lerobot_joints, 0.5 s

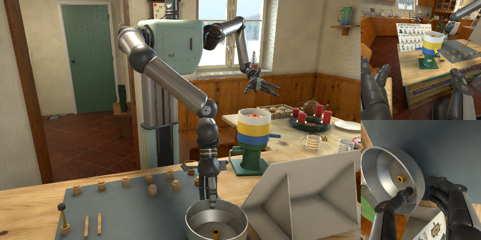R joints 83 21 -125 65 -49 -16 -11, 686 -250 77, 36 -21 -91, -79 45 -41, 32, tips 0 -26 145, 23 24 147, 0 24 147, -23 24 146. L joints 47 116 -122 119 40 43 150, 294 422 291, 75 -61 -27, -63 -78 1, 126, tips 0 74 145, 23 -103 129, 0 -73 147, -23 -102 129. Torso joints 923. Base. Camera 1246 -729 607, -80 52 -31, 55 84 -2
{"right_j1.pos": 82.8, "right_j2.pos": 20.6, "right_j3.pos": -124.6, "right_j4.pos": 65.1, "right_j5.pos": -48.7, "right_j6.pos": -15.7, "right_j7.pos": -11.4, "right_grip.pos": 25, "right_thumb_x.pos": 0.0, "right_thumb_y.pos": -25.8, "right_thumb_z.pos": 144.9, "right_index_x.pos": 23.0, "right_index_y.pos": 23.7, "right_index_z.pos": 146.8, "right_middle_x.pos": 0.0, "right_middle_y.pos": 23.9, "right_middle_z.pos": 146.6, "right_ring_x.pos": -23.0, "right_ring_y.pos": 24.1, "right_ring_z.pos": 146.4, "left_j1.pos": 47.4, "left_j2.pos": 116.2, "left_j3.pos": -122.1, "left_j4.pos": 119.3, "left_j5.pos": 39.6, "left_j6.pos": 42.8, "left_j7.pos": 149.6, "left_grip.pos": 100, "left_thumb_x.pos": 0.0, "left_thumb_y.pos": 74.4, "left_thumb_z.pos": 145.1, "left_index_x.pos": 23.0, "left_index_y.pos": -102.5, "left_index_z.pos": 129.0, "left_middle_x.pos": 0.0, "left_middle_y.pos": -72.9, "left_middle_z.pos": 146.6, "left_ring_x.pos": -23.0, "left_ring_y.pos": -102.2, "left_ring_z.pos": 129.2, "t1.pos": 923.3, "forward.pos": 0.0, "left.pos": 0.0, "turn_left.pos": 0.0}

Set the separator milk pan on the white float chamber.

{"right_j1.pos": 81.0, "right_j2.pos": 19.9, "right_j3.pos": -124.9, "right_j4.pos": 62.9, "right_j5.pos": -47.2, "right_j6.pos": -15.7, "right_j7.pos": -12.1, "right_grip.pos": 26, "right_thumb_x.pos": 0.0, "right_thumb_y.pos": -26.5, "right_thumb_z.pos": 144.9, "right_index_x.pos": 23.0, "right_index_y.pos": 24.0, "right_index_z.pos": 146.9, "right_middle_x.pos": 0.0, "right_middle_y.pos": 23.9, "right_middle_z.pos": 146.6, "right_ring_x.pos": -23.0, "right_ring_y.pos": 24.3, "right_ring_z.pos": 146.1, "left_j1.pos": 47.4, "left_j2.pos": 116.2, "left_j3.pos": -122.2, "left_j4.pos": 119.2, "left_j5.pos": 39.7, "left_j6.pos": 42.8, "left_j7.pos": 149.6, "left_grip.pos": 100, "left_thumb_x.pos": 0.0, "left_thumb_y.pos": 74.4, "left_thumb_z.pos": 145.0, "left_index_x.pos": 23.0, "left_index_y.pos": -101.7, "left_index_z.pos": 129.9, "left_middle_x.pos": 0.0, "left_middle_y.pos": -72.8, "left_middle_z.pos": 146.7, "left_ring_x.pos": -23.0, "left_ring_y.pos": -101.8, "left_ring_z.pos": 129.5, "t1.pos": 923.4, "forward.pos": 0.1, "left.pos": 0.0, "turn_left.pos": 0.0}
